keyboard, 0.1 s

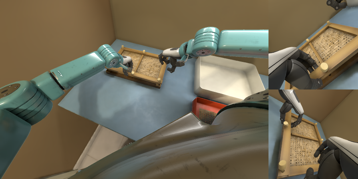R 165 387 387, 0 100 0, -50 0 87, 21, tips 16 22 107, 17 72 108, 6 44 74. L -37 448 413, 8 100 1, -33 4 -94, 24, tips 15 -27 124, 24 -65 125, 6 -66 125. Base. Head -26 57. Camera 513, 0 84 54, 100 0 0

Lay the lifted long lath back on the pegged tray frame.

L> f4 x15
